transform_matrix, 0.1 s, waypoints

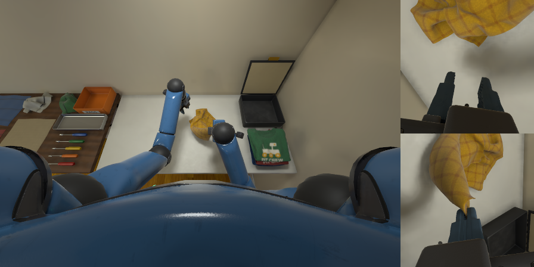R 422 -79 198, 53 -1 -85, 85 0 53, 2. L 601 98 132, 19 -6 -98, -80 57 -19, 35. Base. Head 0 63. Camera 94 0 796, 45 0 -89, 0 -100 0
right matrix: 0.001 0.849 0.529 0.422 1.000 0.002 -0.005 -0.079 -0.005 0.529 -0.849 0.198; gripper: 0.002
left matrix: -0.572 -0.797 0.191 0.601 -0.818 0.572 -0.061 0.098 -0.061 -0.191 -0.980 0.132; gripper: 0.035
base: 0.000 0.000 0.000
head: 0.003 1.098

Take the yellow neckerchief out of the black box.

right matrix: 0.001 0.854 0.521 0.422 1.000 0.002 -0.005 -0.084 -0.005 0.521 -0.854 0.197; gripper: 0.005
left matrix: -0.677 -0.716 0.169 0.606 -0.731 0.680 -0.049 0.077 -0.080 -0.157 -0.984 0.125
base: 0.000 0.000 -0.001
head: 0.006 1.097
